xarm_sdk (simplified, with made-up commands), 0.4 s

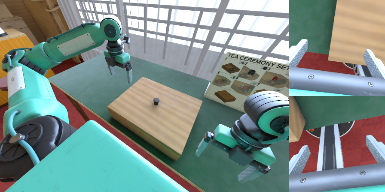R 310 -105 155, -30 -1 -95, -1 -100 1, 110. L 420 388 224, 0 0 -100, -3 -100 0, 110. Base. Camera 121 46 532, 58 39 -72, 55 -83 0
right.set_servo_cartesian([309.9, -104.6, 155.0, 179.3, 17.3, -0.8])
right.set_gripper_position(850)
left.set_servo_cartesian([419.8, 387.5, 224.0, -180.0, 0.1, -1.4])
left.set_gripper_position(850)
base.move(0.0, 0.0, 0.0)

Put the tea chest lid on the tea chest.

right.set_servo_cartesian([309.9, -104.8, 154.7, 179.3, 17.3, -0.8])
left.set_servo_cartesian([418.0, 398.2, 223.7, -179.8, 0.1, -1.4])
base.move(0.0, 0.1, 0.0)
